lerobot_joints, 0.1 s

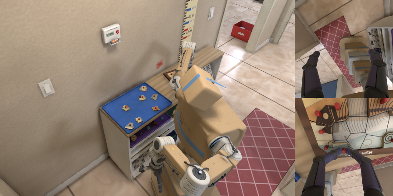R joints 51 137 -147 78 0 41 -129, -242 -668 63, 0 0 -100, -100 -2 0, 7, tips 0 -13 145, 0 10 146. L joints 118 25 -98 112 -83 22 -93, 366 162 182, 1 0 -100, 0 -100 0, 126, tips 0 75 146, 0 -74 147. Torso joints 418. Base. Camera 587 629 1286, -24 -67 -70, -95 33 1
{"right_j1.pos": 50.7, "right_j2.pos": 136.8, "right_j3.pos": -146.8, "right_j4.pos": 78.4, "right_j5.pos": -0.3, "right_j6.pos": 40.5, "right_j7.pos": -128.9, "right_grip.pos": 5, "right_thumb_x.pos": 0.0, "right_thumb_y.pos": -12.8, "right_thumb_z.pos": 145.3, "right_index_x.pos": 0.0, "right_index_y.pos": 10.3, "right_index_z.pos": 146.0, "left_j1.pos": 118.2, "left_j2.pos": 24.9, "left_j3.pos": -97.7, "left_j4.pos": 112.0, "left_j5.pos": -83.0, "left_j6.pos": 21.8, "left_j7.pos": -93.0, "left_grip.pos": 100, "left_thumb_x.pos": 0.0, "left_thumb_y.pos": 74.5, "left_thumb_z.pos": 146.0, "left_index_x.pos": 0.0, "left_index_y.pos": -74.0, "left_index_z.pos": 146.6, "t1.pos": 417.9, "forward.pos": 0.0, "left.pos": 0.0, "turn_left.pos": 0.0}

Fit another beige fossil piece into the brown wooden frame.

{"right_j1.pos": 52.2, "right_j2.pos": 136.1, "right_j3.pos": -148.0, "right_j4.pos": 78.0, "right_j5.pos": -0.2, "right_j6.pos": 39.6, "right_j7.pos": -129.2, "right_grip.pos": 0, "right_thumb_x.pos": 0.0, "right_thumb_y.pos": -2.3, "right_thumb_z.pos": 141.0, "right_index_x.pos": 0.0, "right_index_y.pos": -3.8, "right_index_z.pos": 139.9, "left_j1.pos": 118.3, "left_j2.pos": 24.9, "left_j3.pos": -97.7, "left_j4.pos": 112.0, "left_j5.pos": -83.0, "left_j6.pos": 21.8, "left_j7.pos": -93.0, "left_grip.pos": 100, "left_thumb_x.pos": 0.0, "left_thumb_y.pos": 74.5, "left_thumb_z.pos": 146.0, "left_index_x.pos": 0.0, "left_index_y.pos": -74.0, "left_index_z.pos": 146.6, "t1.pos": 417.9, "forward.pos": 0.0, "left.pos": -0.1, "turn_left.pos": 0.0}
